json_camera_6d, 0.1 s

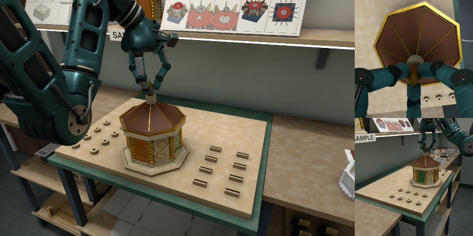R -69 -84 568, 9 85 52, -93 27 -27, 15, tips 0 -15 152, 13 7 152, -15 8 152. Base. Camera 1242, -1 -87 -49
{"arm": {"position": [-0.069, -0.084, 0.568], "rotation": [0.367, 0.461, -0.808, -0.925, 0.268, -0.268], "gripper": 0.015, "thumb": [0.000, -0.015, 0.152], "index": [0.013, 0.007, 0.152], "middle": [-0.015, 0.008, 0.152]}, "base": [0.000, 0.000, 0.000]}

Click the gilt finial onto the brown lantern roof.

{"arm": {"position": [-0.070, -0.081, 0.569], "rotation": [0.367, 0.461, -0.808, -0.925, 0.268, -0.268], "gripper": 0.000, "thumb": [0.000, 0.007, 0.139], "index": [-0.015, -0.009, 0.132], "middle": [0.013, -0.007, 0.132]}, "base": [0.000, 0.000, 0.000]}
